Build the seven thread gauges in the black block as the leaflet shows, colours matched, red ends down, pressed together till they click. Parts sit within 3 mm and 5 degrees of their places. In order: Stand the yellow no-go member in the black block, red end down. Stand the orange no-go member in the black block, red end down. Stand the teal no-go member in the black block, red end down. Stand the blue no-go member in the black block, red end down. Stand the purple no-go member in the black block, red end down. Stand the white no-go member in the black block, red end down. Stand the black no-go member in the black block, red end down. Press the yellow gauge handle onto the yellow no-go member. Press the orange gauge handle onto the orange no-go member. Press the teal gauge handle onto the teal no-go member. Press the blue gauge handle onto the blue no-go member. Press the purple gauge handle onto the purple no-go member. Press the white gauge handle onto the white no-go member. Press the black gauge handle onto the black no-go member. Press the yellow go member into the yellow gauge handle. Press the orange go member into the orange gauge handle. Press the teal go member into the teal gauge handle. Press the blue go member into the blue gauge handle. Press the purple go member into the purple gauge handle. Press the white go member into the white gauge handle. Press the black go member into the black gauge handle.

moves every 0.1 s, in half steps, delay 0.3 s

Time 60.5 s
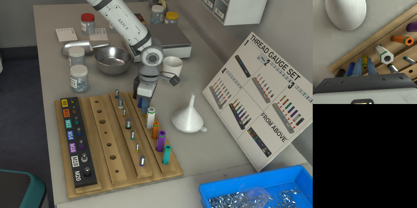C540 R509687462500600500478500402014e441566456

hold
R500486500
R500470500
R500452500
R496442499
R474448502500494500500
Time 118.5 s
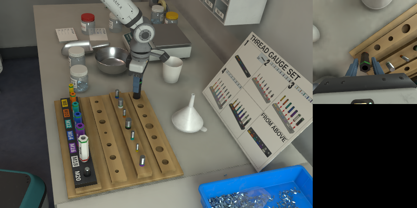C540 R502683488500600500478500402039e435561470

hold
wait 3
R500484500
R500468498
R500450498
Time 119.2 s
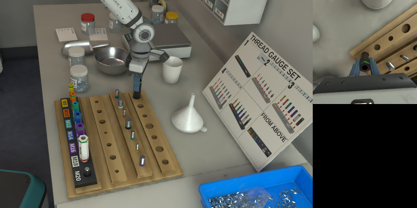C540 R501683488500600500478500402026e435561470

R496442490500498500500
R489446467500494500500
R480454438500490500500
R473458415500488500500
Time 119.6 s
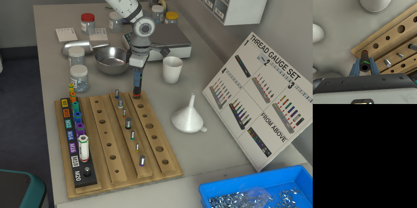C540 R501675488500600500478500402026e433557469

R469458402500484500500
R468460396500484500500
R465462394498484502500
R466464396498484502500
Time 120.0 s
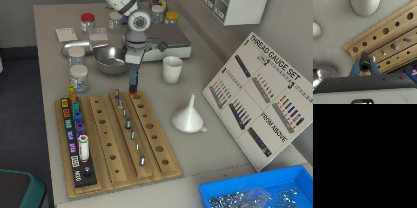C540 R497666474501600500486500401026e428548463

R465466394498482500500
R465468392500482500500
R465470392500484500500
R465472394498484500500
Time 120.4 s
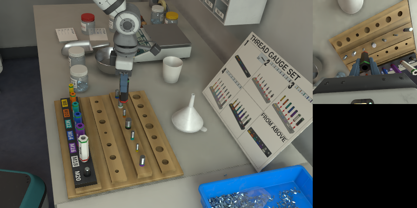C540 R490658452500600500498500400026e420539451

R465476392498482500500
R465480392498482500500
R467484390500484500500
R467492390500484502500
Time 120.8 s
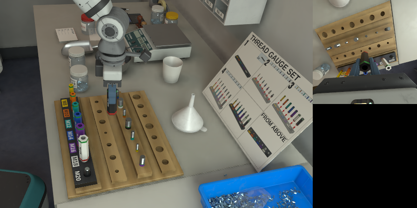C540 R482652429501600500511500401026e413533440

R465504392498482502500
R469526404498484500500
R476546423498488500500
R487568453
